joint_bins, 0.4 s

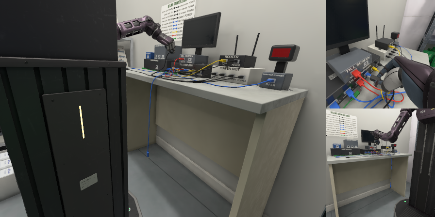R joints 27 10 91 103 -58 -67 87, 75 -619 990, 3 -60 -80, -100 -8 2, 2, tips 13 29 104, 14 48 105, 5 38 53, -8 36 47, -18 35 43. Torso joints 814. Base. Camera -529 117 939, 63 -71 -31, -74 -67 6

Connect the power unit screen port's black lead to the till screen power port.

137 176 159 63 96 132 155 0 128 128 128 128 128 128 128 128 128 128 128 128 128 128 128 128 128 128 128
